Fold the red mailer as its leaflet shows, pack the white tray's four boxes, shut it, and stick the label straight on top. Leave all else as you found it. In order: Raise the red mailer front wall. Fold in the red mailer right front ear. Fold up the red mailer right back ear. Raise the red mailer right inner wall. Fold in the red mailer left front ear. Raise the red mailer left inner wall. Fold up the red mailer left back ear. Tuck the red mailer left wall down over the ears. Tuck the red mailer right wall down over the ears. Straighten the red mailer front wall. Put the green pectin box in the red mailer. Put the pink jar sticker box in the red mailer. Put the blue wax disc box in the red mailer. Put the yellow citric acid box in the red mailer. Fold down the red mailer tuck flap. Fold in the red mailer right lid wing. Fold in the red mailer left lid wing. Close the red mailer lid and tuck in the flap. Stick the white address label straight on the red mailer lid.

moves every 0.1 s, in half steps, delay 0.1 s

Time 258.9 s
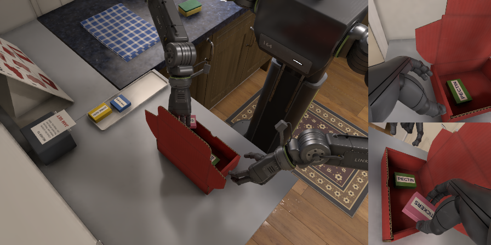C555 R503684378500600500508500400037t513514605i520563605m505564605r491536547l482535543e480618471 L542685343453574548563490577058t512496605i520425605m505426605r492466555l482467550e653646334

R543500451500454500500e509516438
R543500451498454500500e511522436
R541502451498454500500e511530438
R541502453498454500500e513538436
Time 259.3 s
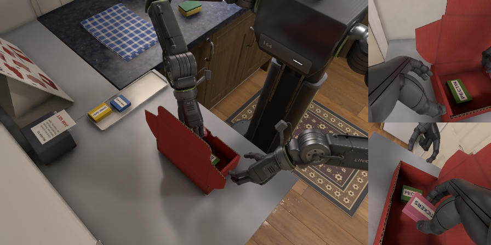C555 R511684368499600500538500407037t513514605i520563605m505564605r491536547l482535543e482621459 L542685343453574548563490577058t512496605i520425605m505426605r492466555l482467550e653646334

R541502453500454500500e515542438
R539504453500454500500e519546436
R537518455498456498500e523546434
R533538461498460498500e525554436
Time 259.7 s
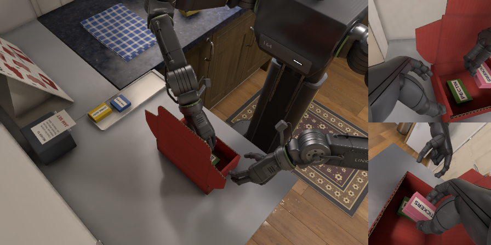C555 R518685360500600501561501421037t513514605i520563605m505564605r491536547l482535543e485628448 L542685343453574548563490577058t512496605i520425605m505426605r492466555l482467550e653646334

R525560470498470500500
R512578482498482500500
R504576494
R500562500
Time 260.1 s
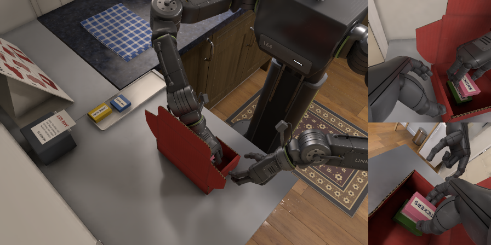C555 R521697355500600500572500430037t513514605i520563605m505564605r491536547l482535543e488638441 L542685343453574548563490577058t512496605i520425605m505426605r492466555l482467550e653646334

R498540504t500512498i499494499m500494499
R500520504t500501500i500499500m500499500
Rt500499500i500501500m500501500
Rt500499500i500502500m500502500
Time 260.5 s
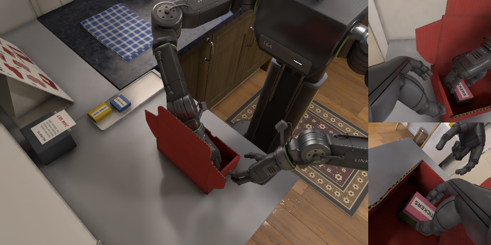C555 R521702355500600500571499430039t513512605i520564605m506564605r491536547l482535543e488641441 L542685343453574548563490577058t512496605i520425605m505426605r492466555l482467550e653646334

Rt500499500i500502500m500502500
Rt500498500i500503500m500503500
Rt500495500i500505500m500505500r500500502l500500502
Rt500496500i500504500m500504500r500499503l500499503
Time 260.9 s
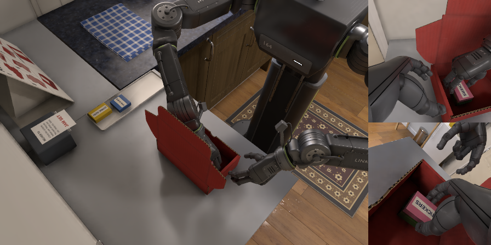C555 R521702355500600500571500430044t513511605i520567605m506567605r491536547l482535543e488641441 L542685343453574548563490577058t512496605i520425605m505426605r492466555l482467550e653646334

R500498502t500498500i500502500m500502500r500497504l501498505
Rr500499505
Rl500500502
Rr500501503l500500501
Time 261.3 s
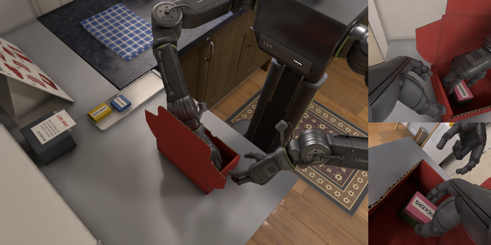C555 R521702355500600500571500430050t512508605i520570605m506570605r491534553l482533548e488641441 L542685343453574548563490577058t512496605i520425605m505426605r492466555l482467550e653646334

Rt500501500r500500502l500500501
hold
R500490504l500500501
R502474504
R502448504e498466500
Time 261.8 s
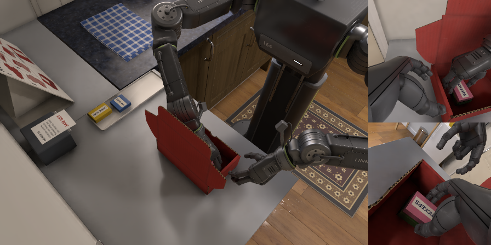C555 R521702355500600500571500430049t512508605i520570605m506570605r491534555l482533549e488641441 L542685343453574548563490577058t512496605i520425605m505426605r492466555l482467550e653646334

R504418506l501500501
R498406518500508500500
R489410536500522500500
R469434555500534500500
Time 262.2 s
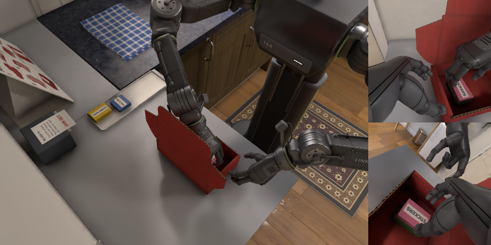C555 R521689356500600499570500428049t512508605i520570605m506570605r491534555l482533550e486631445 L542685343453574548563490577058t512496605i520425605m505426605r492466555l482467550e653646334

R449460571502542500500e468450587
R432482583502544500500e470458597
R422494588502546498500e474466603
R420498590500546498500
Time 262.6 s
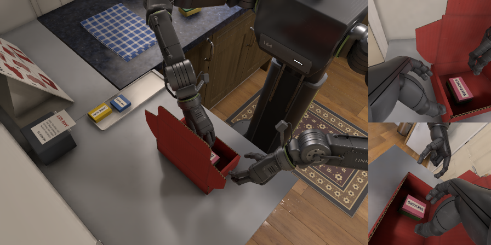C555 R512682368499600500551500414049t512508605i520570605m506570605r491534555l482533550e481623461 L542685343453574548563490577058t512496605i520425605m505426605r492466555l482467550e653646334

R420500590500546500500
R420500590500546500500
R420500590502546500500
R420500586502546500500e500500598
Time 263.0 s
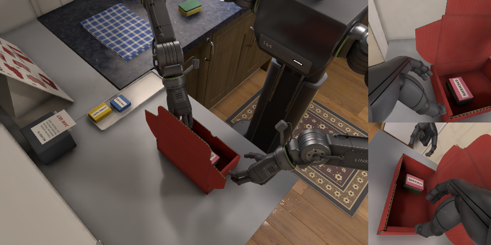C555 R498682383500600499525499403049t512508605i520570605m506570605r491534555l482533550e479622480 L542685343453574548563490577058t512496605i520425605m505426605r492466555l482467550e653646334

R424500580502544500500e504502588
R427502571502544500500t500495500i500505500m500505500e507504574
R431504563502544500500e509506562
R433506553502546500500i500504500
